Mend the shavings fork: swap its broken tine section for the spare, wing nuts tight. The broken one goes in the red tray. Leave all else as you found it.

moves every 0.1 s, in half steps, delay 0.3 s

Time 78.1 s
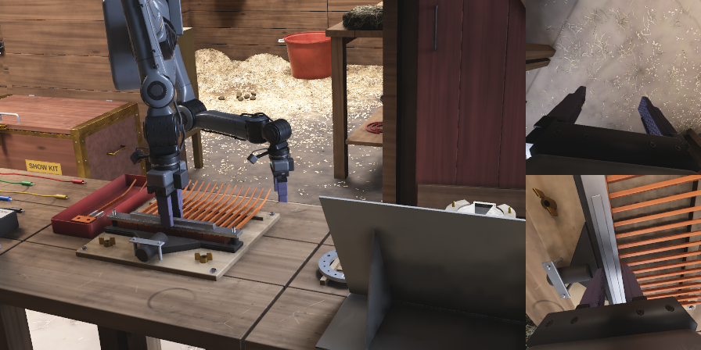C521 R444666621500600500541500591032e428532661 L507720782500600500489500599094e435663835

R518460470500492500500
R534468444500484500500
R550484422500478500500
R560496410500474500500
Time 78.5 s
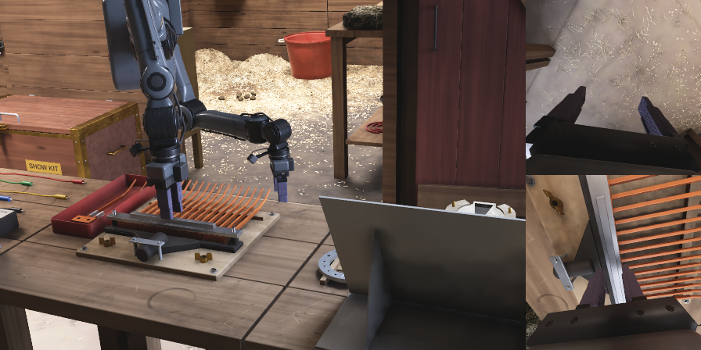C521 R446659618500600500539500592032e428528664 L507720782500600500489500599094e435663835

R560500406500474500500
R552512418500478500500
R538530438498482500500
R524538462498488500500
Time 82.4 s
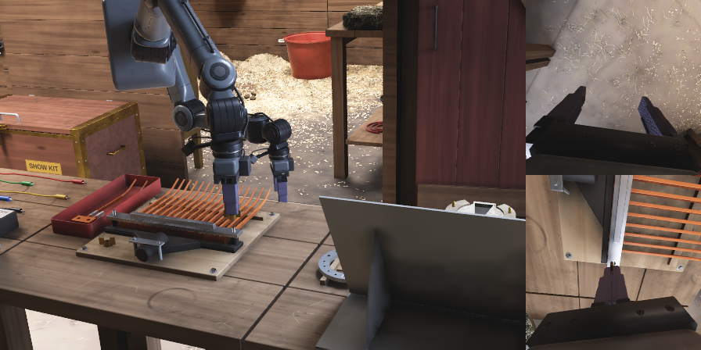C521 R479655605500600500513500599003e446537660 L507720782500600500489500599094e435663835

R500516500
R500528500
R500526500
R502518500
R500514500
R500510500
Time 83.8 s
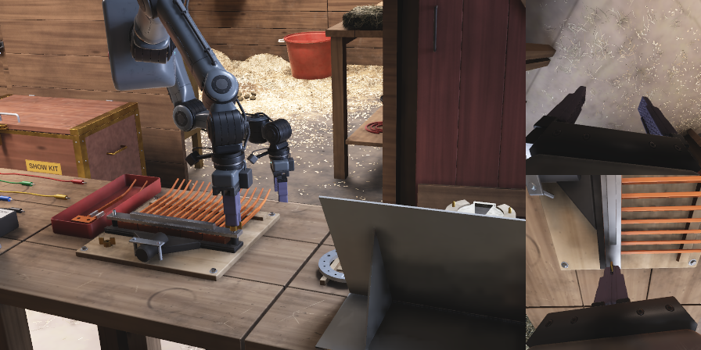C521 R480662605500600500545500589003e444543656 L507720782500600500489500599094e435663835

R500502500500522500500
hold
hold
hold
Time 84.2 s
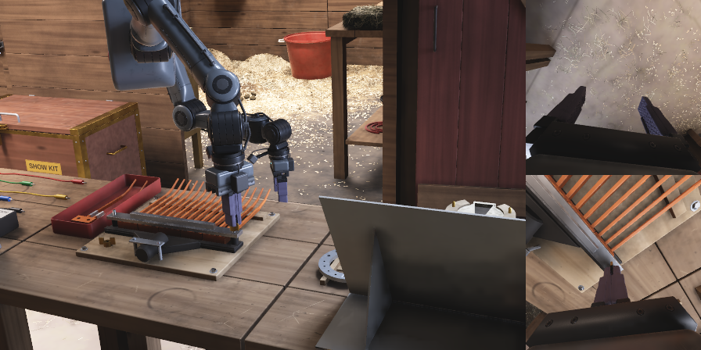C521 R480662605500600500580500559014e439546653 L507720782500600500489500599094e435663835

R500500504500498500500
R494498528500496500500
R490498550500494500500e490470514
R510498550500492500500
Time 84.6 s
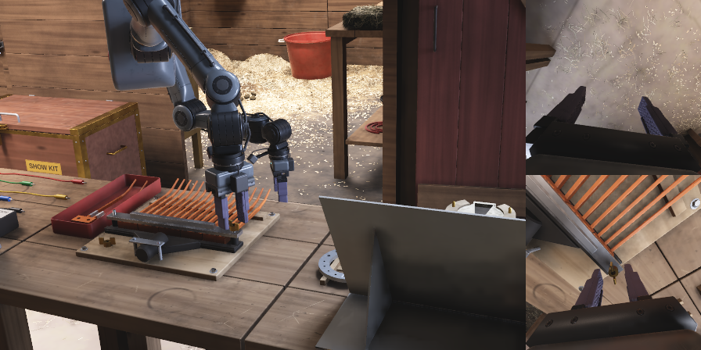C521 R480662605500600500580500560040e439545653 L507720782500600500489500599094e435663835

R532500538500492500500
R546500508500492500500
R550500482502490500500
R544500462502490500500
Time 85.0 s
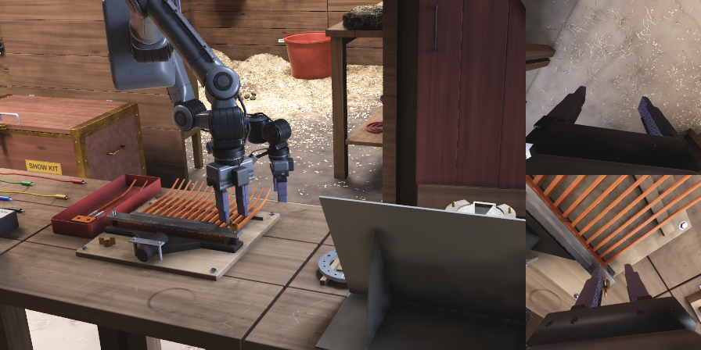C521 R481662614500600499577501564041e439541656 L507720782500600500489500599094e435663835

R534498452500492498500
R500500452498492498500
R468500462498492500500
R452500488500492500500
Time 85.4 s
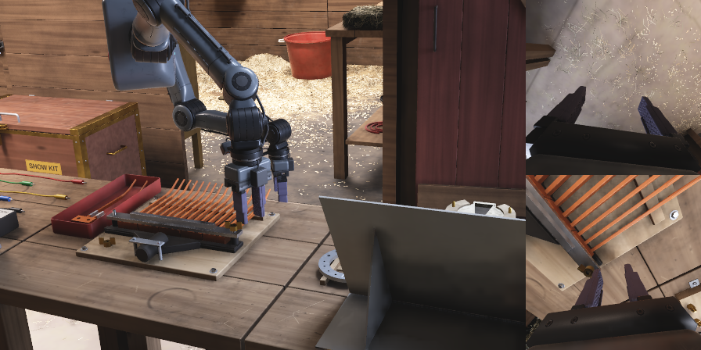C521 R490662608500600501573500569040e446547654 L508720782500600500489500599094e435663836

R448500514500492500500e472472508
R450502534498492500500e472462514
R458502548500492502500
R490502552502492500500
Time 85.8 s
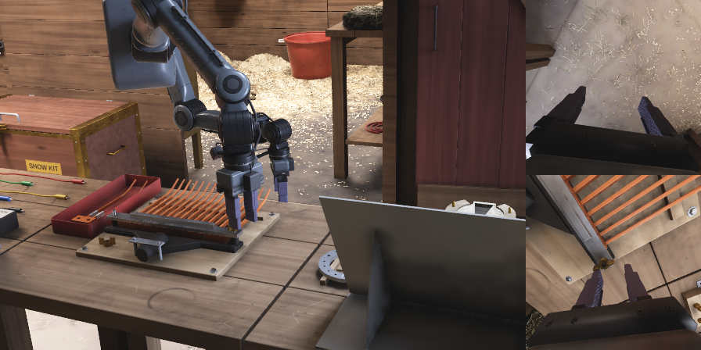C521 R483662605501600500568500573040e442545654 L508720782500600500489500599094e435663835

R524500544500492500500
R544500518500490500500
R552500490502490500500
R550500470502492500500
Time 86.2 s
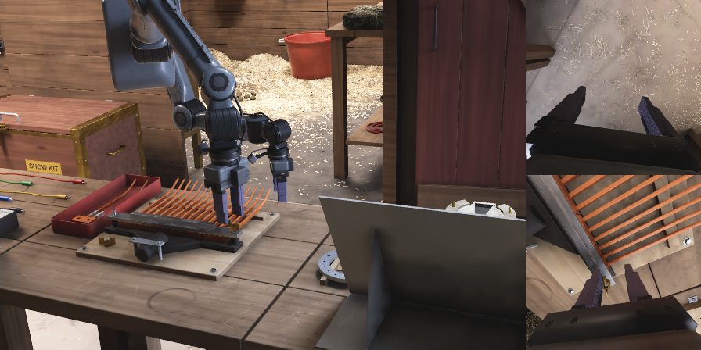C521 R479662614500600499563500577041e439540657 L507720781500600500489500599094e435663835

R542500460500492498500
R510500454500492500500
R476500456500492500500
R456500480498492500500e486488502
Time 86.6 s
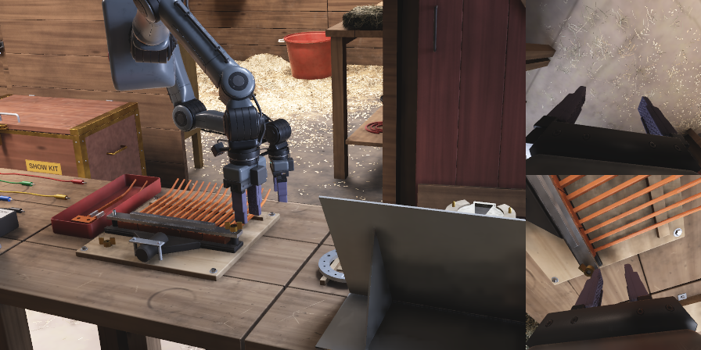C521 R490662610500600500558500581040e446545655 L508720782500600500489500599094e435663836

R446500506498492500500e476472508
R446500524498492500500
R448502538500492502500
R480502548500492500500
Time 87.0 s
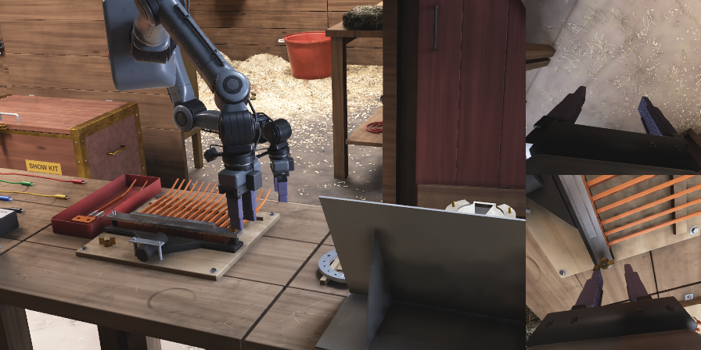C521 R483662605501600500553500585040e443544655 L508720782500600500489500599094e435663835

R514500548500492500500
R540500526502492500500
R552500502502492500500
R554500482500492500500
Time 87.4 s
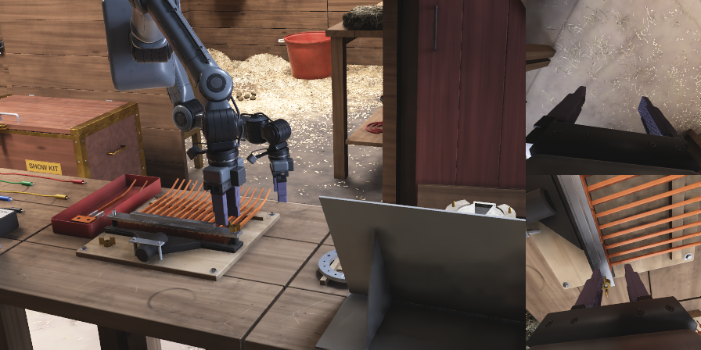C521 R478663614500600499547501588041e440539657 L507720781500600500489500599094e435663835

R550500468500490500500
R520500456500490500500e526522496
R486500452500492500500e508512496
R458500470500492500500e488498498
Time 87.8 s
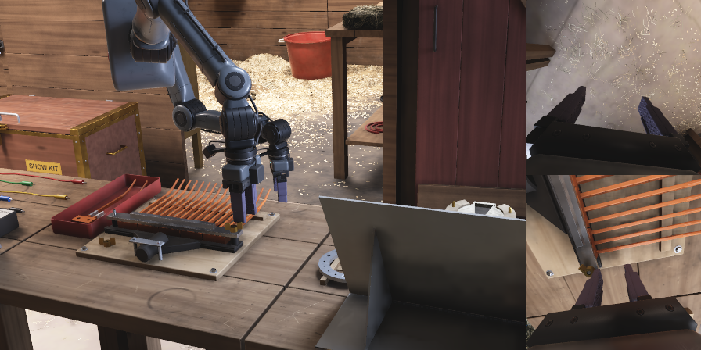C521 R488663612500600500541500591040e446544656 L507720782500600500489500599094e435663836

R444500494498492500500e474482502
R442500514498492500500e470472508
R444502530500492500500e474470510
R472502544500492500500
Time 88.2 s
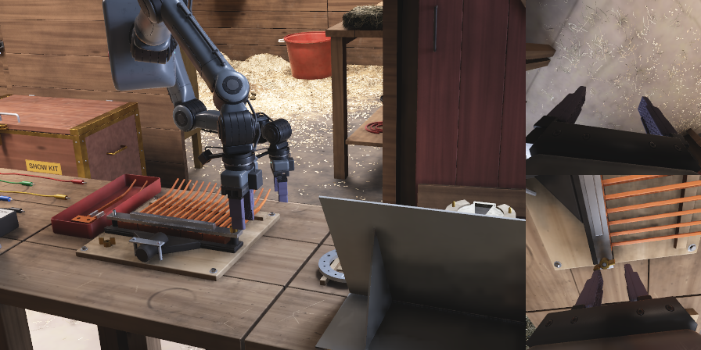C521 R482663606500600500535500594040e445543656 L508720782500600500489500599094e435663835

R506500550500492500500
R534500534502492500500
R552500512502492500500
R556500492500492500500
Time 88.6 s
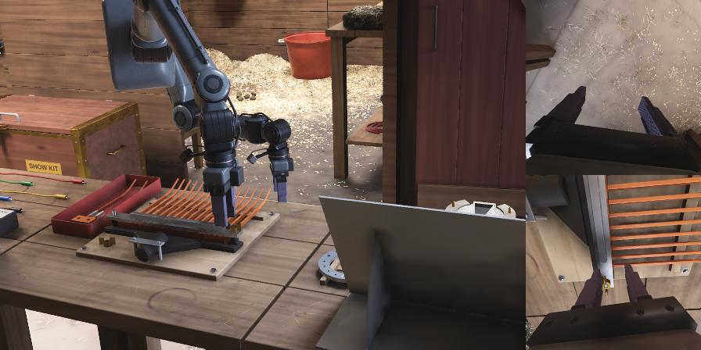C521 R476663614500600499529501596041e441538658 L507720781500600500489500599094e435663835

R556500478500490500500
R528500460500492500500
R496500452500492500500
R466500466500492500500
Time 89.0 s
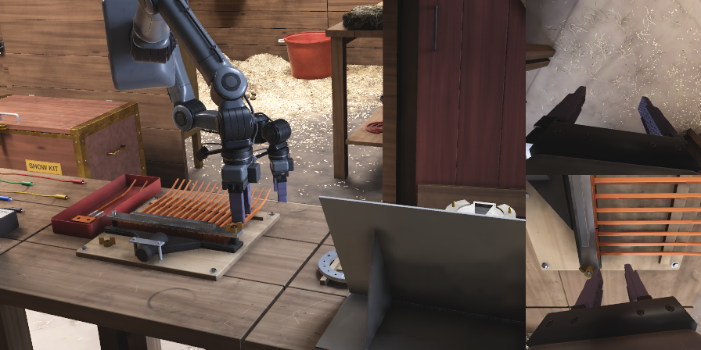C521 R487663613500600500523500597040e447542657 L507720782500600500489500599094e435663836

R448500486500492500500e482486502
R440500508498492500500e478474508
R442500518498492500500e478472510
R478502506
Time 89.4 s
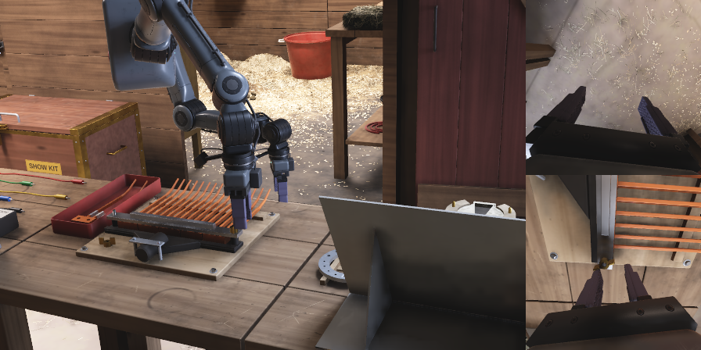C521 R482663606500600500517499599040e446543656 L508720782500600500489500599094e435663835

R518500484
R528500478
R520500484
R508502494
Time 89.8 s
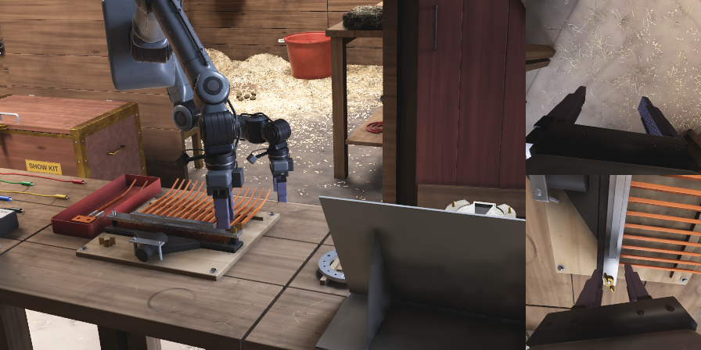C521 R477663607500600500513500599040e444541657 L507720782500600500489500599094e435663835

hold
hold
hold
R500484498
